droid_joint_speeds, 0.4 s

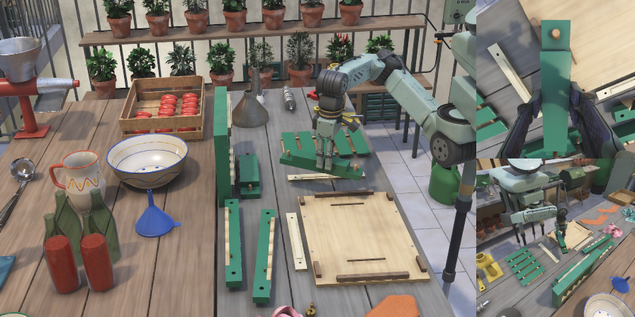R joints 71 109 -66 121 117 -98 83, 594 -33 996, 3 -1 -100, 46 89 0, 39. Torso joints 619. Base. Camera 866 1417 1848, 0 -87 -50, -100 3 -5

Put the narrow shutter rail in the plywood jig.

[-0.03, -0.12, 0.15, 0.37, 0.05, 0.01, -0.28, 0.74, -0.002, 0.000, 0.000, 0.000]
